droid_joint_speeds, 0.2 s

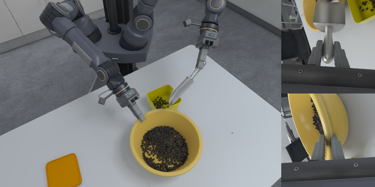R joints -27 73 24 60 123 -14 108, 605 304 89, 47 68 -57, -33 -46 -82, 11. L joints 100 -4 47 102 47 49 10, 415 493 228, 75 -9 -66, -66 -10 -74, 21. Torso joints 381. Camera 1002 393 778, -59 -13 -79, -20 98 -1

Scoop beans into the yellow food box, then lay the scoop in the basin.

[0.00, 0.00, 0.00, 0.00, 0.00, 0.00, 0.00, 0.91, -0.53, 0.81, 0.40, -0.78, -1.79, 0.00, 2.50, 1.00, 0.000]
